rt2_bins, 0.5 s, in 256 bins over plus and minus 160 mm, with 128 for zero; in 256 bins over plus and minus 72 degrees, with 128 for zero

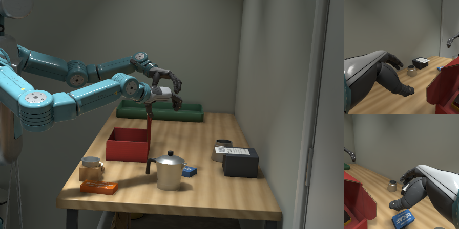R 624 -240 209, 27 61 -75, 93 2 35, 69, tips 15 5 124, 21 89 126, 4 89 125. L 702 133 210, 0 -67 -74, -85 40 -35, 70, tips 15 -4 124, 21 -90 125, 4 -89 125. Base. Camera 297 -1983 548, 20 96 -19, 98 -19 6

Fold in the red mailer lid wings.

0 126 139 120 128 127 128 70 128 128 128 128 128 128 128 128 128 121 118 119 128 127 129 68 128 128 128 128 128 128 128 128 128 128 128 128
